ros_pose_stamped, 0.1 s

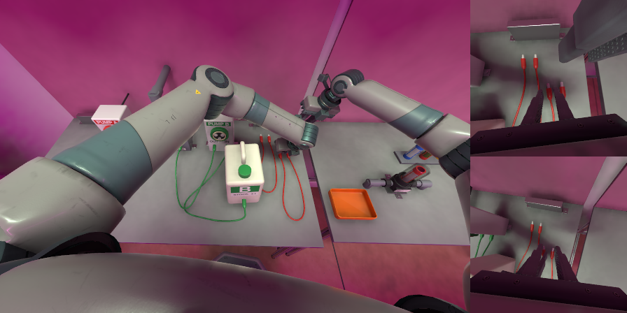R 709 -158 157, 15 31 -94, 25 -93 -27, 31. L 655 -117 47, 41 12 -91, 27 -96 0, 28. Base. Camera 128 10 728, 56 10 -82, 17 -99 0
right_pose: {position: {x: 0.7090, y: -0.1581, z: 0.1571}, orientation: {x: -0.978, y: -0.111, z: -0.094, w: 0.148}}
right_gripper: {position: 0.0311}
left_pose: {position: {x: 0.6545, y: -0.1172, z: 0.0466}, orientation: {x: -0.967, y: -0.134, z: -0.214, w: 0.030}}
left_gripper: {position: 0.0280}
base: {forward: 0.0000, left: 0.0000, turn_left: 0.000}

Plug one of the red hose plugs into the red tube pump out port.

right_pose: {position: {x: 0.7092, y: -0.1582, z: 0.1569}, orientation: {x: -0.978, y: -0.111, z: -0.094, w: 0.148}}
left_pose: {position: {x: 0.6545, y: -0.1175, z: 0.0182}, orientation: {x: -0.966, y: -0.137, z: -0.219, w: 0.031}}
left_gripper: {position: 0.0239}
